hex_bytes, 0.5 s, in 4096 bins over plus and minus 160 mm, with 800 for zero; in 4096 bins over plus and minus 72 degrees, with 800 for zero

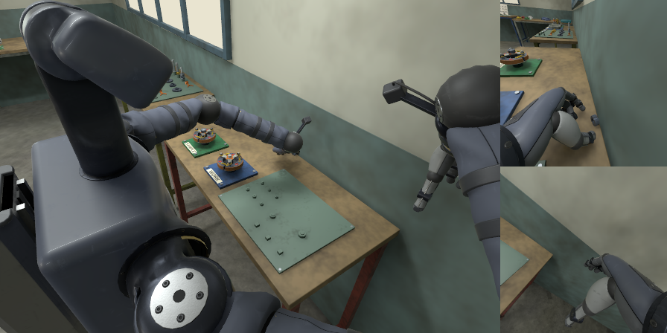R 323 317 354, 0 100 0, 83 0 56, 96, tips 15 -12 123, 21 106 124, 4 106 125, -13 107 122, -28 104 102. L 173 635 976, 47 77 44, 67 0 -74, 29, tips 15 -16 125, 15 -77 125, 6 -43 74, -10 -40 66, -21 -40 60. Base. Camera 672, 0 60 80, 100 0 0

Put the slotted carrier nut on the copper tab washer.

8008008008008008000008008008008008008008008008008008008008008008007F780783A800800800B35800800800800800800800800800800800800800800800800800800
